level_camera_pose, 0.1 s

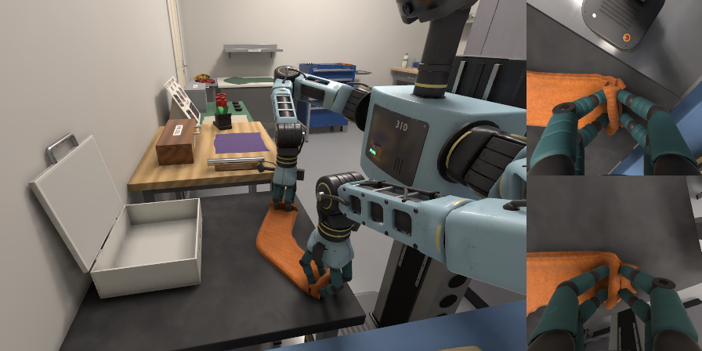R 65 450 693, -2 100 -4, 29 4 96, 13, tips 19 -14 131, 19 15 131, -19 15 131, -19 -15 131. L 127 451 399, -3 100 3, 64 4 -76, 9, tips 19 10 131, 19 -15 131, -19 -13 131, -19 14 131. Base. Camera 1267, 0 45 89, 100 0 0
R516612423498600496529504596013t500500500i500500500m500500500r500500500 L532613350497600503564504424009t500500500i500500500m500500500r500500500 B500500500

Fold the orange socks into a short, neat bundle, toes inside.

R516613422498600496529505596003t500506500i500495500m500495500r500504500 L531613351498600503564504424007t500495500i500497501m500504501r500494500
